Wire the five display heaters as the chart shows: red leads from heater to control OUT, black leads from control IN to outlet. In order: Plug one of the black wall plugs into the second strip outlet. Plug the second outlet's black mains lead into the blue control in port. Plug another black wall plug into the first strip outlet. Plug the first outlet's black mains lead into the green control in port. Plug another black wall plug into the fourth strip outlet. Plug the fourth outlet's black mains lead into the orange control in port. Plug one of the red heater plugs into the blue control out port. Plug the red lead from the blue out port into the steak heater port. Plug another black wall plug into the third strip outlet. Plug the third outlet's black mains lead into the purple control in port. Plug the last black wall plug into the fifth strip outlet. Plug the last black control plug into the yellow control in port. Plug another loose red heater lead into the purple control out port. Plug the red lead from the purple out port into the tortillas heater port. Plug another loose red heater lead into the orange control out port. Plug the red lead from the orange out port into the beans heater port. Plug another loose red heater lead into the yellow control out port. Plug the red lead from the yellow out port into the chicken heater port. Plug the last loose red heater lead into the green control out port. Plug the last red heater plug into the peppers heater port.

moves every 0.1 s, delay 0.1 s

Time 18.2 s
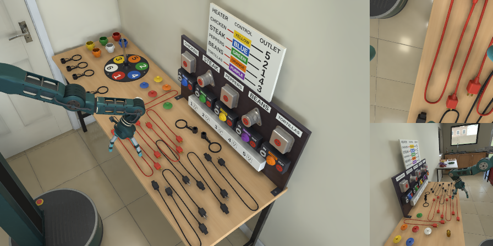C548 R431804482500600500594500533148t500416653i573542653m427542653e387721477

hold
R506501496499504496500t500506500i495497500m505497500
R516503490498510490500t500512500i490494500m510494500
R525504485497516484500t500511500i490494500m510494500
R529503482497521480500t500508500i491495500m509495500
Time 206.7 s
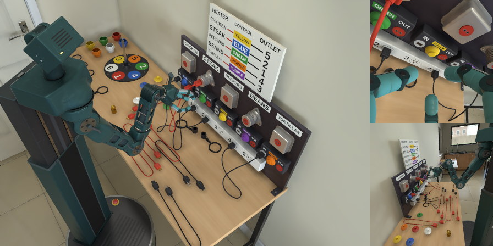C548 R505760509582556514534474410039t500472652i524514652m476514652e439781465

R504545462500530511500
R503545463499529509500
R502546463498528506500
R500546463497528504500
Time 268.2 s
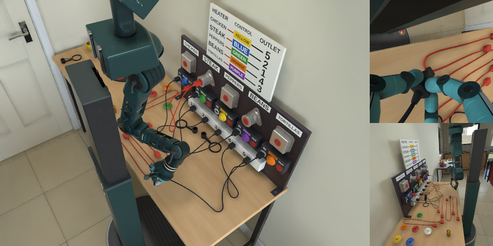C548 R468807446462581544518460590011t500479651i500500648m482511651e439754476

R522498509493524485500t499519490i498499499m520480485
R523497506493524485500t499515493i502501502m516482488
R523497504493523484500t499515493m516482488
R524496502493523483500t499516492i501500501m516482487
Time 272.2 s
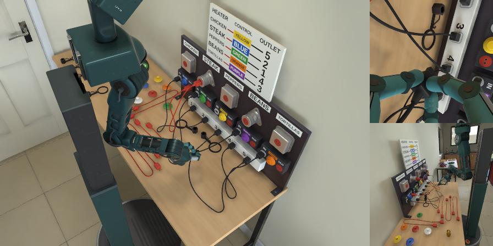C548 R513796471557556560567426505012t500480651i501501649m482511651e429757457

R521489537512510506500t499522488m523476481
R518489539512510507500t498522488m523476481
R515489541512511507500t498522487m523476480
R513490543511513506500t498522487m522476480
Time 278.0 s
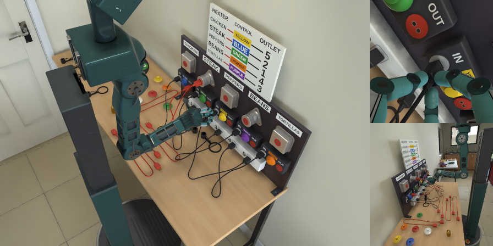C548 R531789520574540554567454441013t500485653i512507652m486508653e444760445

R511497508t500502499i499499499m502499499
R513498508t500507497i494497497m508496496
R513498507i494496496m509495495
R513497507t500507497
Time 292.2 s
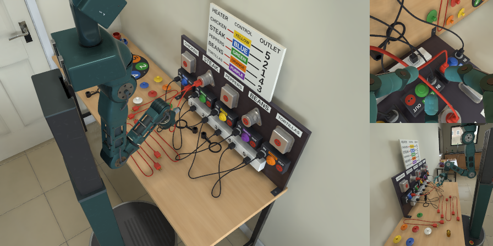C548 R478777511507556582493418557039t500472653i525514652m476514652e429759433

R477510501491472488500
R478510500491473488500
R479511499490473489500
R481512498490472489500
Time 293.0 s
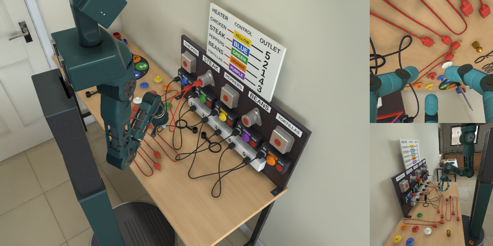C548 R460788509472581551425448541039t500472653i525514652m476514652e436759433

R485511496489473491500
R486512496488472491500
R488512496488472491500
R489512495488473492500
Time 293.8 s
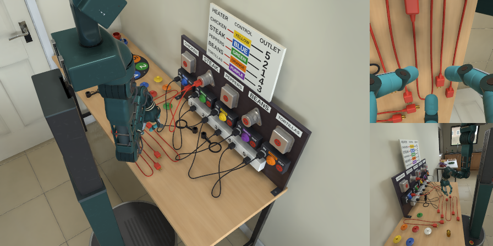C548 R450799503477597492405476480039t500472653i525514652m476514652e442760441

R495513493484474492500
R497513493484475492500
R498513494483475492500
R500514493482476492500
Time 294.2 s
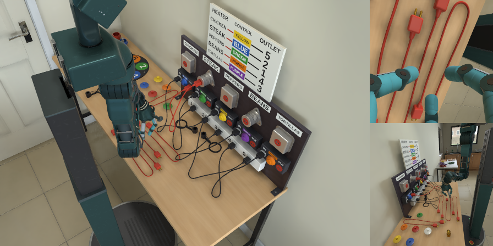C548 R449804499494594467413479455039t500472653i525514652m476514652e442760445

R502514493482476492500
R504515494482476492500
R506515495481477492500
R510516495480478491500
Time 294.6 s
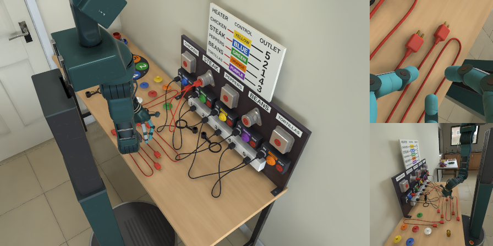C548 R452810495525578443433471431039t500472653i525514652m476514652e440760452

R513517496481479491500
R513515497485482493500
R511512499489486495500
R507507499494492497500
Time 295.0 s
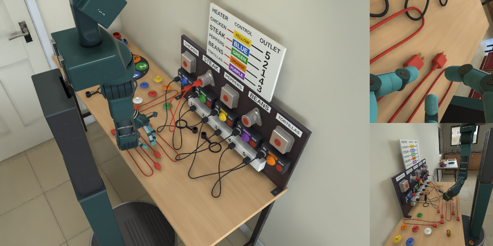C548 R457815494548561436448461424039t500472653i525514652m476514652e439760455

R502502499498498499500
hold
hold
R511511492501502501500
R521522485500504501500
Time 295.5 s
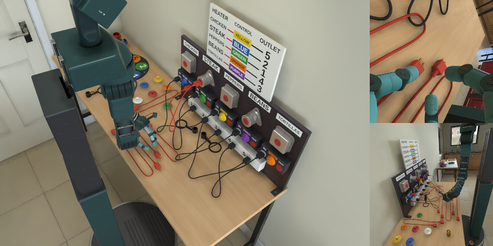C548 R458816494551557436450459423039t500472653i525514652m476514652e438759456

R517527487500503500500
R506524496
R500517501
R499511501
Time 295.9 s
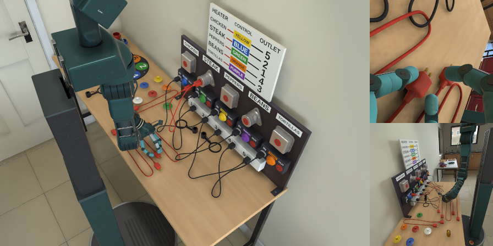C548 R464827490549557434448459425039t500472653i525514652m476514652e440759456

hold
Rt500503500i498499500m502499500
Rt500504500i496498500m503498500
Rt500504500
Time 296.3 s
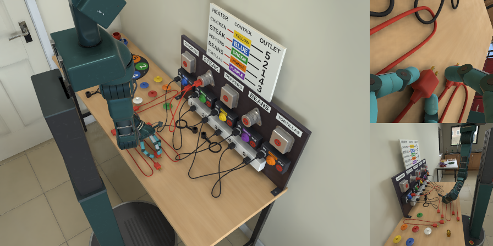C548 R464829490549558435448459425035t500475652i524514652m477513652e439759456

Rt500504500i496498500m503498500
Rt500504500i496498500m504498500
Rt500499500i496498500m499500500
Ri496498500
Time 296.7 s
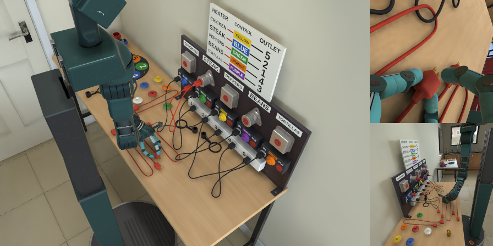C548 R464829490548558434448458425029t500479653i519511652m479512653e440759456

Ri496498500
Ri496498500
R501502501i496498500
Ri496498500
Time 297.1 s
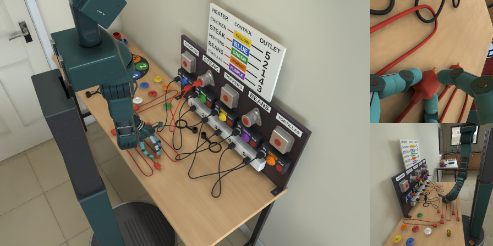C548 R464829490548558434448458425027t500477652i515508652m478513652e440759456

Ri496497500
Ri496497500
Ri495497500
Ri495497500
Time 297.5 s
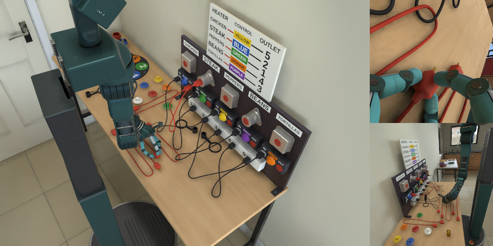C548 R464829490548558434448458425023t500477652i510506653m478513652e440759456

Ri499499499
Rt500506498i492496495m507496497
hold
R501501501
R501497500t500505498i492495495m508496497
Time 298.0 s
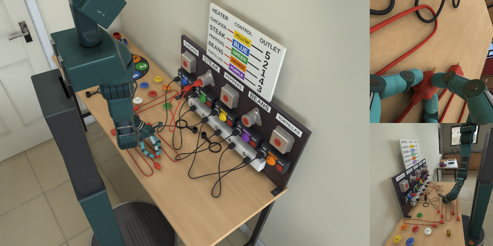C548 R464829490548558434448458425020t500479652i508505652m479512651e439759456

R501492500t500506498i491495495m509495497
R501486500t500507497i491495495m510494496
R500484500t500508497i491495495m510494496
R500489500t500509496i491495494m511493495
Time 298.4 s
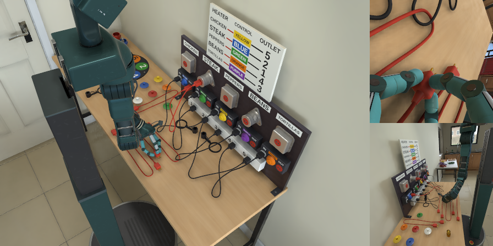C548 R464825490549558435448459425016t500479652i505503650m480512651e440760454

Rt500510496i490494494m512493495
R500499500i489494493m513492494
Rt500511495i489493492m514492493
R500499499500502500500t500512494i488493491m515491492
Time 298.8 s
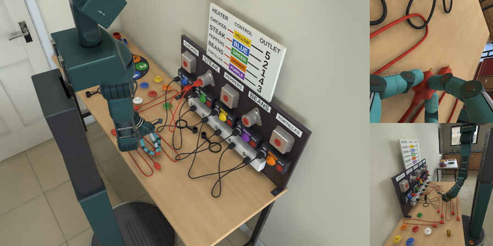C548 R464823490549558435448459425015t500479652i504502650m480511652e440760454

R499494495503509503500t500513494i487493491m516490492
R497489491507517505500t500514494i487492491m517490491
R496484488510523508500i486492490m518489491
R496481487512526510500t500515493i485492489m519489490
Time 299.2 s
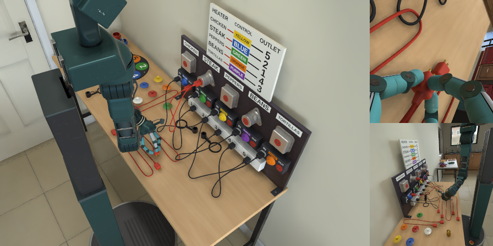C548 R463820488538563432440461430014t500480651i503502650m480511651e441760452

R496479488513527510500t500516492i485491488m520488488
R497478490514527510500t500517492i484491487m521487488
R499477492515527511500t500517491i483490486m522487487
R501477493516526511500t500518490m523486486
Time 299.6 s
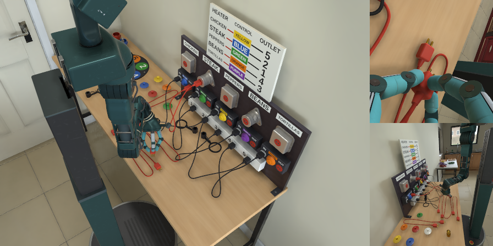C548 R460811483496581441421462453013t500480652i502501649m481511651e442760442

R503476495517525510500t500519490i482490486m524486485
R504475497518524509500t500520490i481489485m525485485
R506474499519524508500m526485484
R509474500519524507500t500521489i480489484m527484483
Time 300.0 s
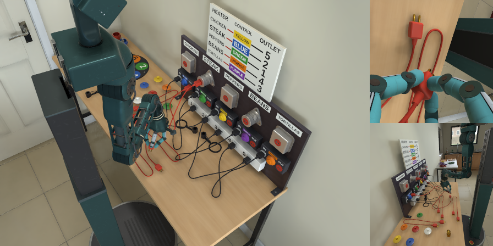C548 R460801482466590472413459474013t500480651i502501649m481511651e437760435

R512475501519524506500
R515475502519525506500
R518476501518526506500
R521480499517527506500
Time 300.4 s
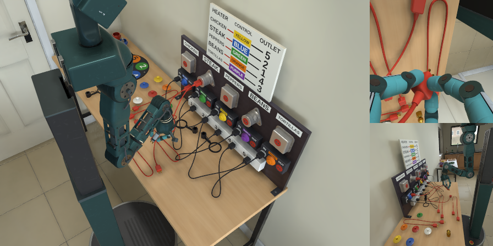C548 R466790484454588513411454494013t500480651i502501649m481511651e431759436

R522486495514528506500t500516492i486492490m520487488
R522492490510529506500t500514493i488493491m518488489
R522496485507530506500t500516492i487493490m520487488
R521499482505532506500m520487488
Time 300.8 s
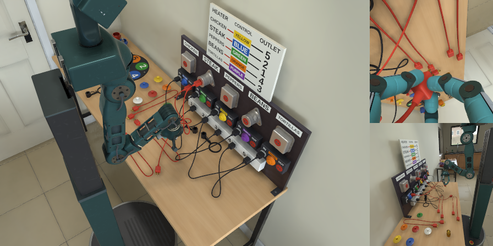C548 R475784482460578548419445521013t500480651i502501649m481511651e427759441

R520501479503532505500t500518491i484491488m523485486
R519502477501532504500t500520490i482490486m525484484
R520501476501532504500t500521489i481489485m526483483
R520501476501532503500m526483483
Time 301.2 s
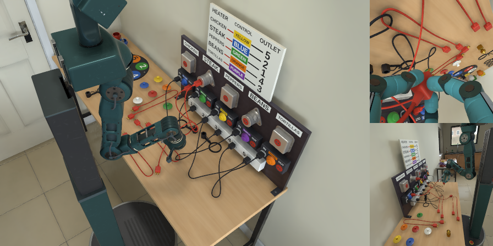C548 R483784475479573565438439549013t500480651i502501649m481511651e425758444

R522501476502532503500m526483483
R523501477503532503500m526483483
R526501478504532504500m526483483
R529500479506531503500m526483483
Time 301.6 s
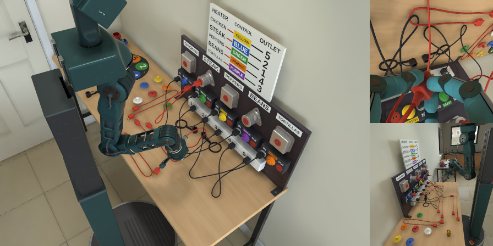C548 R495784463512570571475433570013t500480651i502501649m481511651e425759449

R533499482509530503500m526483483
R536498485511530503500m526483483
R539498487513529504500m526483483
R541497491516528504500m526483483
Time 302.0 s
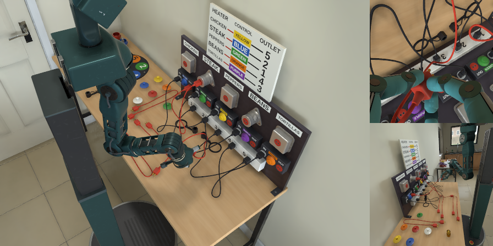C548 R508784457537562569505425565013t500480651i502501649m481511651e430759449

R542496495519526505500m526483483
R542495498521524506500m526482482
R543495502522522509500m526482482
R543496506523520511500m526482482
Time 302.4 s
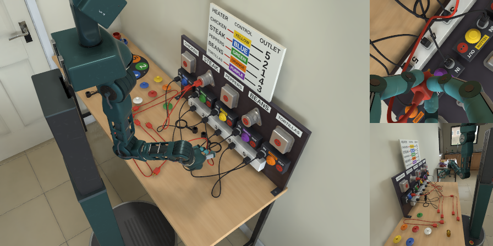C548 R527782454558548566532412536013t500480651i502501649m481511651e440760445

R542499509523519513500m526482482
R541502511523518515500m526482482
R540505513522517516500m526482482
R540507514521517517500i482490485m526482482
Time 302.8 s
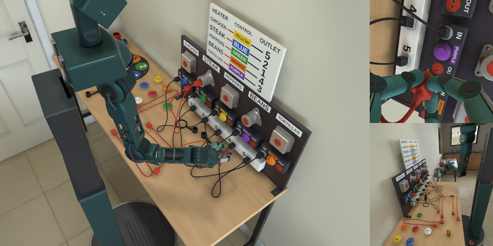C548 R545781458568538562553416493013t500480651i502501649m481511651e454759441

R540508514520517519500m526482482
R538509514518517519500m526482482
R531509512515515516500m526482482
R522507510511511513500i482490486m526482482
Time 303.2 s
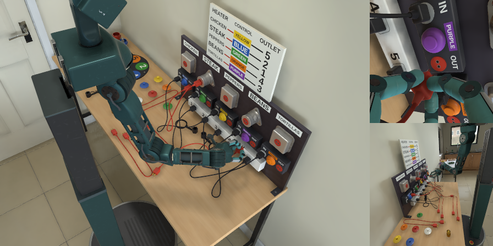C548 R562784464573540556567440456013t500480651i502501649m481511651e468756439

R511503505506506507500m526482482
Rt499519490i485492489m523483485
Rt499515493i490495493m518486489
Rt499515493m518485489
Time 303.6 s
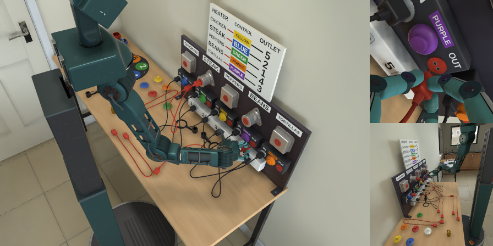C548 R568786467573543552568454443013t500480651i502501649m481511651e473754439

R500500500t499515493m518485489
Rt499515493i489494493m518485489
Ri489494493m518485488
R500500500i490494493m518485488
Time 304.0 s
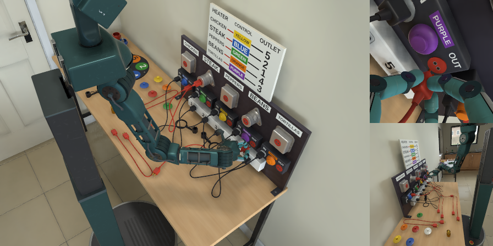C548 R568786466574543552568453443013t500480651i502501649m481511651e473754439

Rt499516492m518485488
Rt499516492m518485488
Rt499516492m518485488
Rt499516492m518485488
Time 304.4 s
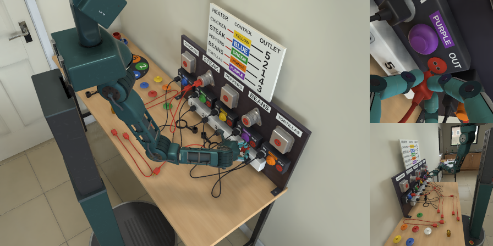C548 R568786466574543552568453443013t500480651i502501649m481511651e473754439

Rt499516492m518485488
Rt499516492m518485488
R503500501503499497500t499516492m518485488
R506500502506499495500t499516492m518485488
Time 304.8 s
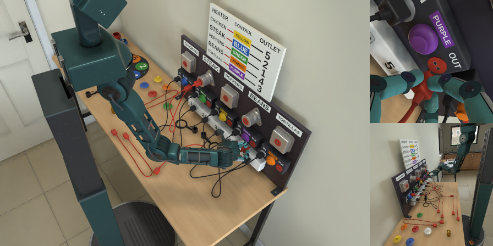C548 R568786466574543552568453443013t500480651i502501649m481511651e473754439

R507500503504499496500i490495494m518485489
R506500504t499516492m518484488
R506500505t499516492m518484488
R506500505t499516492m518484488
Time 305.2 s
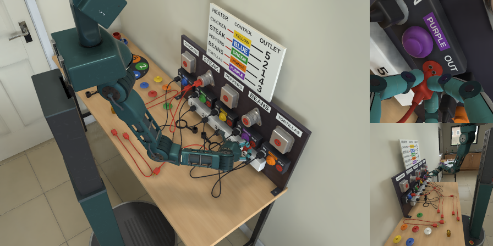C548 R571786468575537555566453442013t500480651i502501650m481511651e475753438

R506500505t499516492m518484488
R507501506t499517492i489494493m519484487
R507501505t499519490i487493491m522482485
R506501504t499521488i484491488m524481482
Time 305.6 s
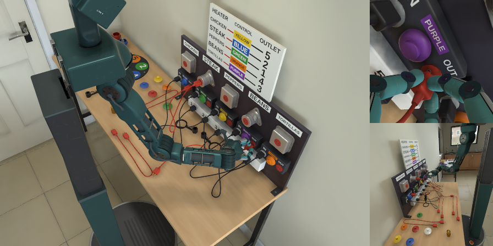C548 R573786469575537555566453442013t500480651i502501649m481511651e477753439

Rt499522487i483491487m526480481
Rt499522488m525480482
Rt499518491i487493490m521484486
R503501501t500507497i495497497m509493496
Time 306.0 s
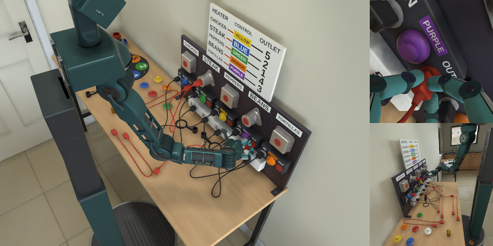C548 R573786470575537555566453442013t500480651i502501649m481511651e477752439

R501501500t500499500i501500500m499500500
Rt500499500i501501500
Rt500499500i502501500m499501500
Rt500498500i502501501m499501500
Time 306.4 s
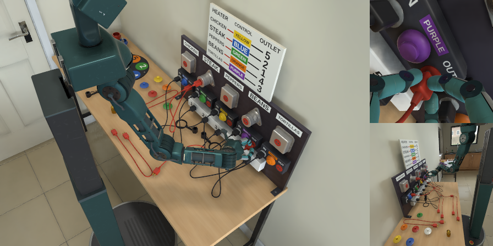C548 R574786470575537555566453442017t500478651i503502649m479512651e477753439

R500500500t500495500i506504501m496502500
Rt500494500i513507502m495503500
Rt500496501i517510502m496502501
Rt500499501m499501501
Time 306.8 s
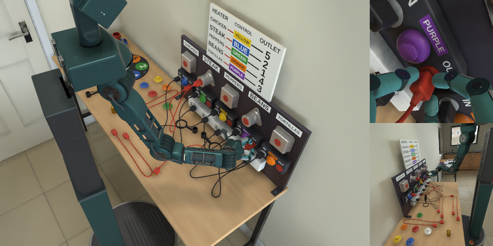C548 R574786470575537555566453442030t500472652i512507651m475514651e477753439

R499500500t500502501m501499501
R495502496t500502500i504502501m503498500
R490504492500501501500
R487505490500502502500
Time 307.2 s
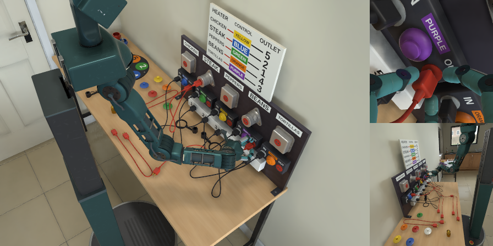C548 R572787469575537555566453442037t500473652i522513652m476514652e476753438

R486505490499501502500t500502500i499499500
R491503494t500502499i497498499m502499499
R498502499t500505498i493496497m507496497
Rt500500501i500500501m500500501
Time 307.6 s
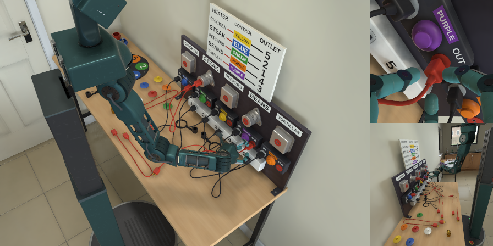C548 R568789465575539554566454441030t500476651i520511651m479512651e472755438

Rt500502500i498499500m502499500
Rt500499501i502501502m498501502
Rt500505501i496498501m504498501
Rt500509501m508495501
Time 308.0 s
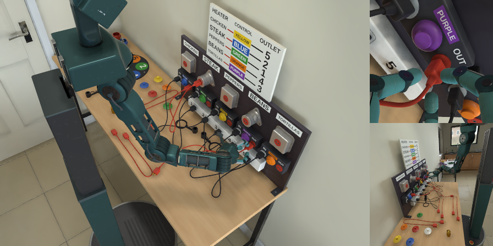C548 R568789466575539554567454442029t500478653i519511653m480512653e472755438

Rt500505500i495497500m504497500
Rt500505499i495497499m505497499
Rt500504498i495497498m504498498
Rt500502500i498499500m502499500
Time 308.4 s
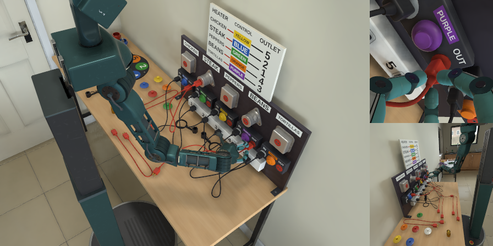C548 R568789466575539554567454442015t500485652i514508652m486508652e472755438

Rt500501499i498499499m502499499
Rt500504498i495497497m505497497
hold
R501500500t500503499i496498498m503498498
R504499503t500503499i495497498m504498499
R509498506t500504498m505497498
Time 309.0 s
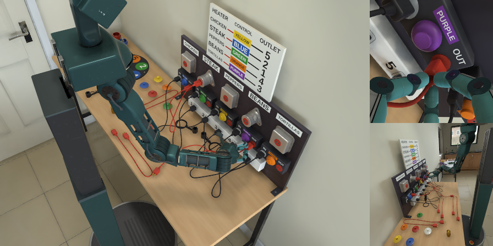C548 R568789466575539554566454441008t500487651i510506650m489506651e473754438

R511498508t500505498i495497498m506496497
R512499510t500506497m507496496
R513500511500500500500t500507497i494497497m509495496
R514500511t500503499i498499500m505497499
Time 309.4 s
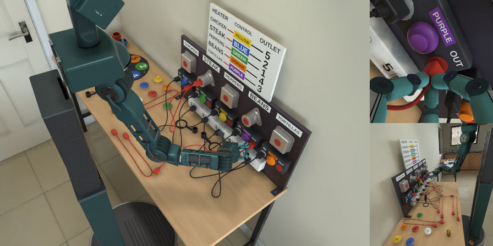C548 R570788467575539554566454441006t500487651i508504649m489506650e474754438

R511501510
R511501509t500504498i497499499
R511500509t500505498i496498498m506496498
Rt500506497m507496497
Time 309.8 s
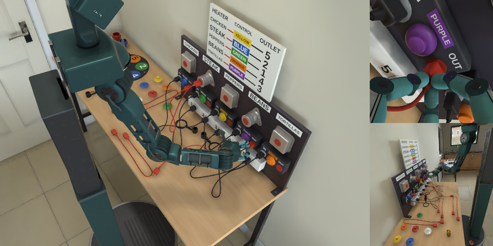C548 R570788467575540553566454441006t500487651i508504649m489506650e475754439

R509500507
R507501505t500504499i498499500m505497499
hold
R507501505
